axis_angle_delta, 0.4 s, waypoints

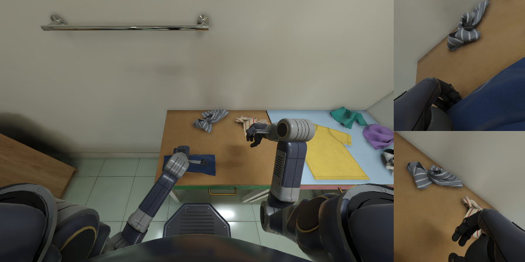R 410 -247 933, -11 4 -99, 99 1 -11, 18, tips 15 30 124, 24 63 125, 6 63 126, -10 41 66, -21 39 60. L 385 56 795, 1 0 -100, -100 -1 -1, 48, tips 15 -11 124, 21 -75 125, 4 -74 125, -13 -74 122, -28 -70 109. Base. Head 0 54. Camera 104 -1 1447, 58 0 -81, 0 -100 0

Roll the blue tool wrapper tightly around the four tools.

right position: 0.0 0.0 0.0; gripper: 1.8; thumb: 0.0 0.0 0.0; index: 0.0 0.0 0.0; ring: 0.0 0.0 0.0; little: 0.0 0.1 -0.1
left position: 0.0 0.0 0.2; rotation: -0.29 0.92 0.26 0.3; gripper: 3.5; thumb: 0.1 -1.0 0.0; index: 0.0 0.5 -0.1; middle: 0.0 0.2 0.0; ring: 0.0 0.0 0.0; little: 0.0 0.0 0.0
base: 0.1 0.0 0.0
head: -0.1 0.0
